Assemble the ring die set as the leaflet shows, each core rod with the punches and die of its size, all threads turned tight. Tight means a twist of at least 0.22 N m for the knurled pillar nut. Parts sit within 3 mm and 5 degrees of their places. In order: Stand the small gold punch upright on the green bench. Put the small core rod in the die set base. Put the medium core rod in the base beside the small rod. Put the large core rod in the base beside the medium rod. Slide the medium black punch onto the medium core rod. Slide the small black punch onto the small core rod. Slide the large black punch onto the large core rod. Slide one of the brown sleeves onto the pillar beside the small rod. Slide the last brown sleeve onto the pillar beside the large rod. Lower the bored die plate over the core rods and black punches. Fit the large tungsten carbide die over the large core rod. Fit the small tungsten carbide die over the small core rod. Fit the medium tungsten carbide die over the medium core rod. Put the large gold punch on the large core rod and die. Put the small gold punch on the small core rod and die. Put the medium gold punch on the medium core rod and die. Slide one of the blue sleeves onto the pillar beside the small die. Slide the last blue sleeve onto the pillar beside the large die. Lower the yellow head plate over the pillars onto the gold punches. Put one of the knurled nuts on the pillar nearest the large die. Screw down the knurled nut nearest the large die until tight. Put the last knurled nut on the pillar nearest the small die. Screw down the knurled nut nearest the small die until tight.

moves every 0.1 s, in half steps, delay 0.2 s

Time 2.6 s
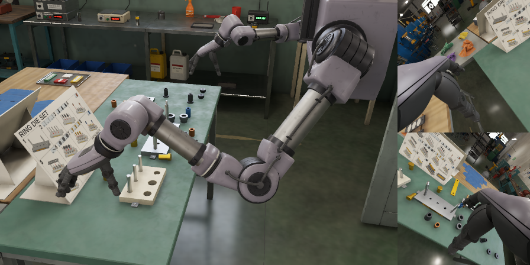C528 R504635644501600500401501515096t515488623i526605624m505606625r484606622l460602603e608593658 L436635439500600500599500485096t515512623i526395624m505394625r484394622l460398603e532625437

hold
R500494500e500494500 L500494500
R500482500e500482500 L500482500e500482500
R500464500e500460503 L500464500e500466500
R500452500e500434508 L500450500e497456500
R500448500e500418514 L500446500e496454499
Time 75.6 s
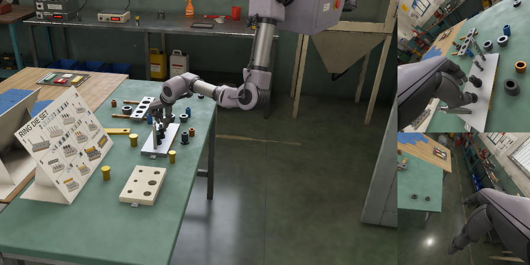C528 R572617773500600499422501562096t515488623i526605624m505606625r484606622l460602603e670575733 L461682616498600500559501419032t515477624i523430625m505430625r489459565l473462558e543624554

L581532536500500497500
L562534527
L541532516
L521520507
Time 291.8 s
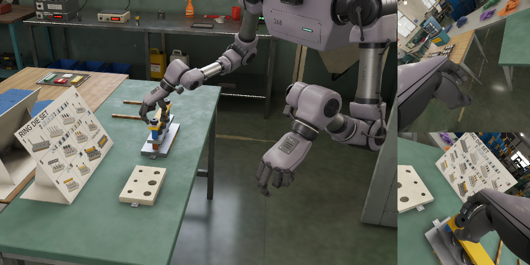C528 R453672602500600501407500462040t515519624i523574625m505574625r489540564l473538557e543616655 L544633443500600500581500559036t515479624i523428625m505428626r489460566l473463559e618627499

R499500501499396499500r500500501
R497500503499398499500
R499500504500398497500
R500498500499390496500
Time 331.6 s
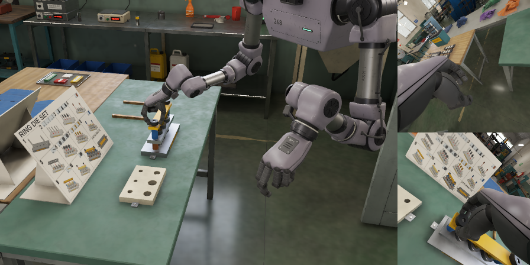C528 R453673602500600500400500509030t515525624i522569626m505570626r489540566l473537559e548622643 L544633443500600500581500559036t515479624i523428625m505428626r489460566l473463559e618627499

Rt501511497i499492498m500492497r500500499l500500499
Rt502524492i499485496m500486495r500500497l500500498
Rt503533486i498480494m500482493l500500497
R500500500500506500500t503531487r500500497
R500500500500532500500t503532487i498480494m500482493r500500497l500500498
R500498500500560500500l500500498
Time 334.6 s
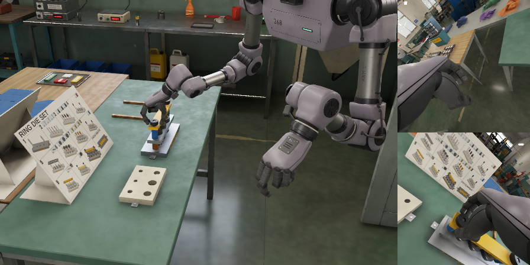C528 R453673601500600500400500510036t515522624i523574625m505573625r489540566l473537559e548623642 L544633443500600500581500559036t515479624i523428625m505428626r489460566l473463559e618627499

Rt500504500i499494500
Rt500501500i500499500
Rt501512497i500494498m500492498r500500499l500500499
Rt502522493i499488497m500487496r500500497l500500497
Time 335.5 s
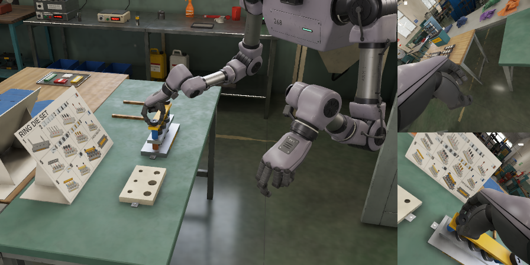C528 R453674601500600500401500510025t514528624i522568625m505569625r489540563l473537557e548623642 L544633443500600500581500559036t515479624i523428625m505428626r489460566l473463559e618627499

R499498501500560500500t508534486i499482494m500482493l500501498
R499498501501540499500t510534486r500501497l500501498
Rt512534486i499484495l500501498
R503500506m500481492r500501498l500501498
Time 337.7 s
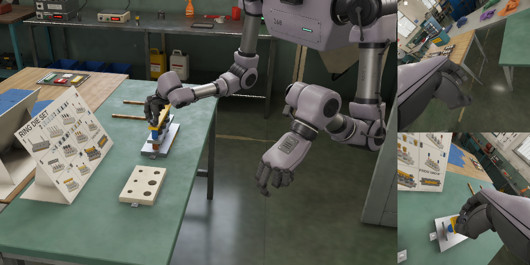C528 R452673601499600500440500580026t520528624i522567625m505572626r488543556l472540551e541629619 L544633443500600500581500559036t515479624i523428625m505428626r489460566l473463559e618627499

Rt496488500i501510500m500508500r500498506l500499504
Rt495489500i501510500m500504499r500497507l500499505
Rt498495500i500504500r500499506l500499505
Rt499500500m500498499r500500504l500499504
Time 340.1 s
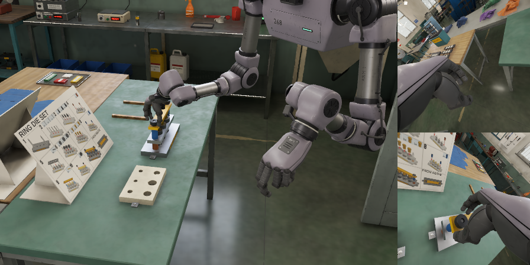C528 R453672601500600500436500577054t515512624i524581625m505582625r489540566l473538560e543628622 L544633443500600500581500559036t515479624i523428625m505428626r489460566l473463559e618627499

R503474500499428501500
R501454499497468503500
R497450497497480500500
R494454497500472500500
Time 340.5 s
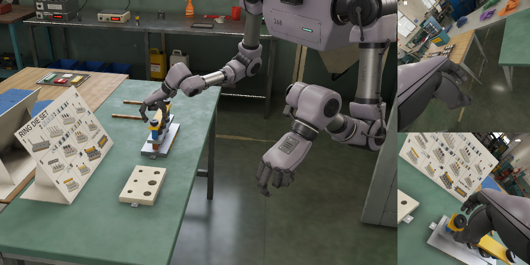C528 R453672602501600501401500515054t515512624i524581625m505582625r489540566l473538560e547623642 L544633443500600500581500559036t515479624i523428625m505428626r489460566l473463559e618627499

R492458497500466500500
R490460493500466500500
R487462490499466499500
R486462488499466499500
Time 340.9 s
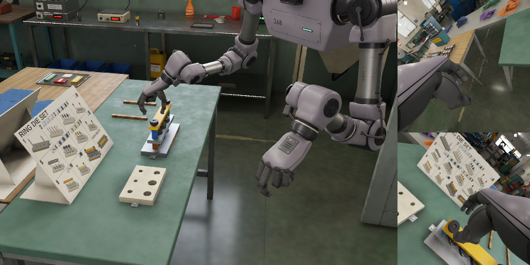C528 R452662601500600501400500496054t515512624i524581625m505582625r489540566l473538560e542617653 L544633443500600500581500559036t515479624i523428625m505428626r489460566l473463559e618627499

R486462488500466500500
R483464488500466500500
R480468485499466499500
R476468484499466499500
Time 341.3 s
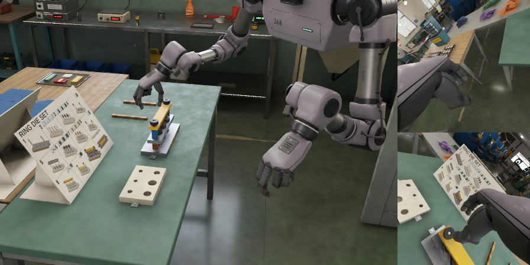C528 R449653599500600500405500468054t515512624i524581625m505582625r489540566l473538560e532609664 L544633443500600500581500559036t515479624i523428625m505428626r489460566l473463559e618627499

R475470483500468500500
R476476481499472501500
R483488488499484501500
R493496496
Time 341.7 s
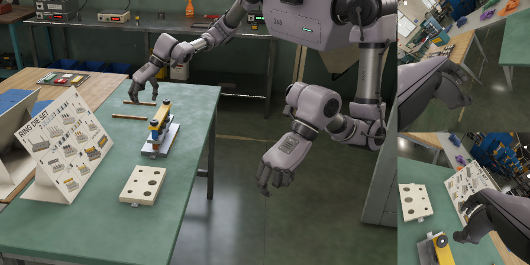C528 R445646596500600500415500447054t515512624i524581625m505582625r489540566l473538560e520598670 L544633443500600500581500559036t515479624i523428625m505428626r489460566l473463559e618627499

hold
hold
hold
hold
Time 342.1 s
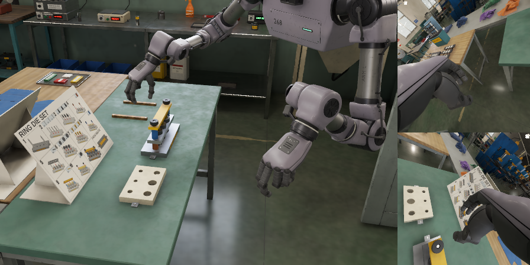C528 R443644594499600500419500441054t515512624i524581625m505582625r489540566l473538560e517596671 L544633443500600500581500559036t515479624i523428625m505428626r489460566l473463559e618627499

hold
hold
hold
hold
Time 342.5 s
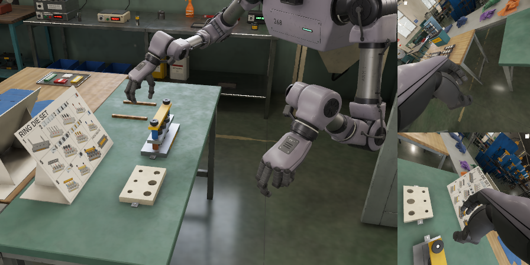C528 R443645594499600500419499441054t515512624i524581625m505582625r489540566l473538560e517596671 L544633443500600500581500559036t515479624i523428625m505428626r489460566l473463559e618627499

hold
hold
hold
hold
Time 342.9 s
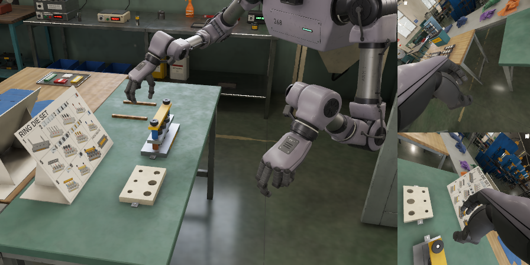C528 R443645594499600500419499441054t515512624i524581625m505582625r489540566l473538560e517596671 L544633443500600500581500559036t515479624i523428625m505428626r489460566l473463559e618627499

done
